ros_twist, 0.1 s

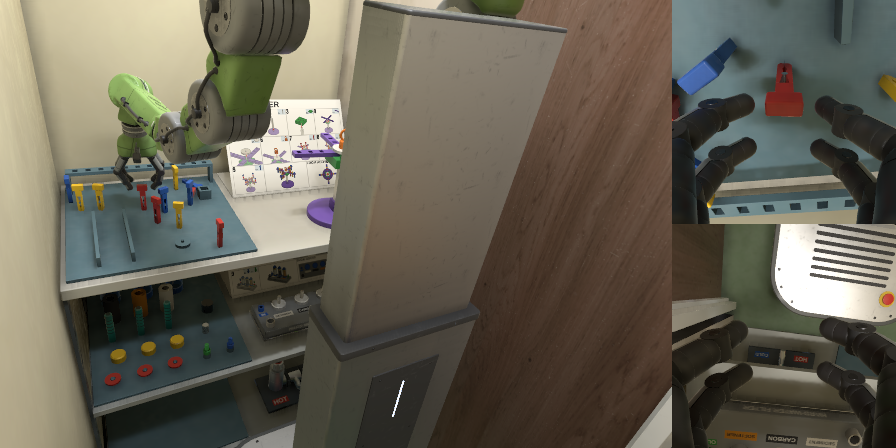R 215 -185 665, -21 0 -98, -17 99 3, 50, tips 18 -33 147, 18 33 147, -18 33 147, -18 -33 147. L 626 317 927, 17 -3 -99, 15 99 0, 42, tips 18 29 146, 18 -29 146, -18 -29 147, -18 29 147. Base. Camera -535 403 1469, 74 -46 -49, -46 -88 13

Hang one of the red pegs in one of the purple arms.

right_twist: {linear: {x: 0.000, y: 0.000, z: 0.000}, angular: {x: 0.00, y: 0.00, z: 0.00}}
right_gripper: {position: 0.050}
right_thumb: {thumb_x: 0.000, thumb_y: 0.000, thumb_z: 0.000}
right_index: {index_x: 0.000, index_y: 0.000, index_z: 0.000}
right_middle: {middle_x: 0.000, middle_y: 0.000, middle_z: 0.000}
right_ring: {ring_x: 0.000, ring_y: 0.000, ring_z: 0.000}
left_twist: {linear: {x: 0.000, y: 0.000, z: 0.000}, angular: {x: 0.00, y: 0.00, z: 0.00}}
left_gripper: {position: 0.040}
left_thumb: {thumb_x: 0.000, thumb_y: -0.016, thumb_z: 0.000}
left_index: {index_x: 0.000, index_y: 0.018, index_z: 0.001}
left_middle: {middle_x: 0.000, middle_y: 0.031, middle_z: 0.001}
left_ring: {ring_x: 0.000, ring_y: -0.026, ring_z: 0.001}
cmd_vel: {linear: {x: 0.000, y: 0.000}, angular: {z: 0.00}}
